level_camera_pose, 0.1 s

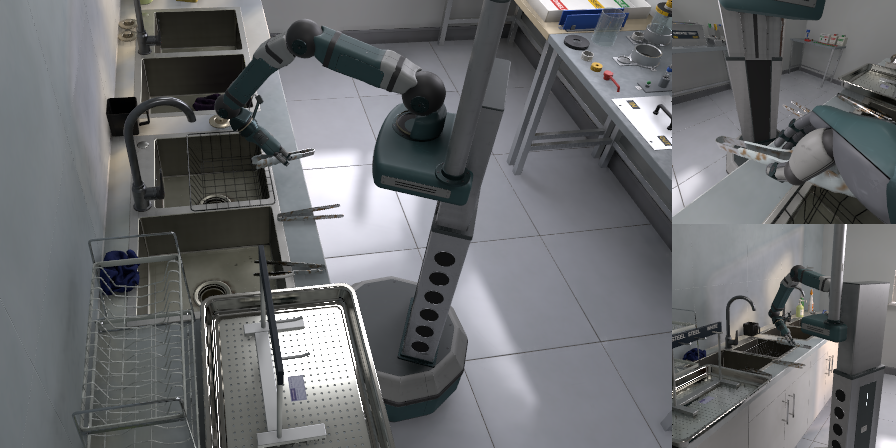R -82 1294 1576, 43 83 36, 59 5 -81, 26, tips 15 26 125, 24 66 125, 6 67 125. Base. Camera 1376, 5 71 70, 100 -7 0
R480824644543583536559505419026t500500500i500500500m500500500 B500500500

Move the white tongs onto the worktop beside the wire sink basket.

R480824644543584534562500422011t500504499i500499499m501498499
